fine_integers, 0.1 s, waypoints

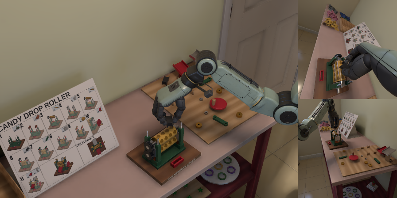R 557 375 208, 0 1 -100, 62 78 1, 18, tips 20 38 148, 27 75 150, 5 74 149, -16 71 146. Base. Camera -197 1321 1358, 51 -56 -66, -74 -67 0
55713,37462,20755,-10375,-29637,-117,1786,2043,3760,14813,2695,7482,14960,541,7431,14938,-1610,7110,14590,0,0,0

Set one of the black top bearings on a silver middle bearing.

55997,38632,20775,-8803,-30099,-233,336,1958,6056,14012,2660,6149,14524,549,6928,14734,-1583,6732,14410,58,0,-1
